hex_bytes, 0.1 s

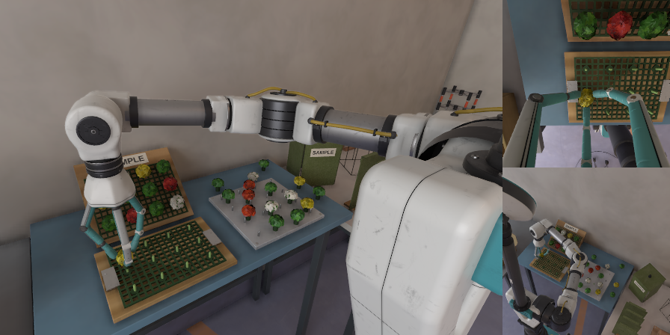R -244 458 443, 0 100 0, 100 0 8, 29, tips 0 -19 198, 18 11 198, -18 12 199. Base. Camera 1345, 3 47 88, 100 -6 0

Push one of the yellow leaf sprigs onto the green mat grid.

801805830800800800DE480083A7E37B97D37CD84B7D47CC800800800
